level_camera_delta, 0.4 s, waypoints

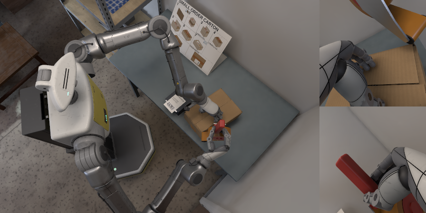R 193 1013 226, 10 7 99, 98 -18 -9, 16, tips 15 30 134, 20 63 136, 5 61 134, -11 58 129. L 185 1243 353, 2 100 -2, -87 3 49, 73, tips 11 -7 134, 25 -95 136, 7 -97 135, -11 -96 131. Base. Camera 1374, -7 95 32, 100 7 0

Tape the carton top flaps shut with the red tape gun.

R479499500500500500485t501534487i501476490m500495498r500498499 L478508501499500500498t500500500i500500500m500503499r500500500 B517486508
